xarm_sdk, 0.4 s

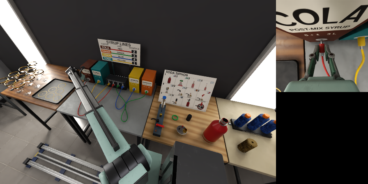R 787 -683 61, -2 -54 -84, -100 3 0, 17. Base. Head -73 45. Camera -21 92 857, 21 -68 -71, -96 -29 0
arm.set_servo_cartesian([787.1, -683.2, 61.4, 179.9, -32.4, -91.5])
arm.set_gripper_position(147)
base.move(0.0, 0.0, 0.0)
head.move(-73.1, 44.9)

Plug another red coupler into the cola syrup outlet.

arm.set_servo_cartesian([787.3, -697.0, 60.2, 180.1, -32.9, -91.5])
arm.set_gripper_position(0)
head.move(-73.0, 44.9)
